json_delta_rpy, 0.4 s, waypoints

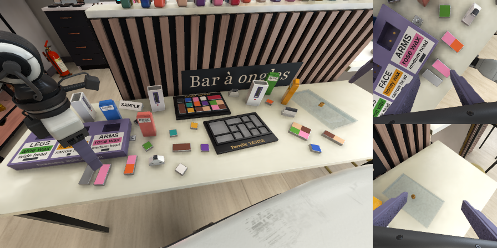R 282 -741 180, 26 -56 -79, -91 -42 0, 128. L 418 156 83, -4 7 -100, -87 -49 0, 71. Base. Camera 144 -28 430, 62 -24 -75, -35 -94 0

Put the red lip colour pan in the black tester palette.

{"right": {"position": {"x": 0.2, "y": -0.1, "z": 0.9}, "rotation": {"roll": 0.0, "pitch": -0.1, "yaw": 0.0}}, "left": {"position": {"x": -2.9, "y": 9.4, "z": -5.0}, "rotation": {"roll": 16.0, "pitch": 8.2, "yaw": -16.7}}, "base": {"forward": -0.2, "left": 0.0, "turn_left": 0.0}}
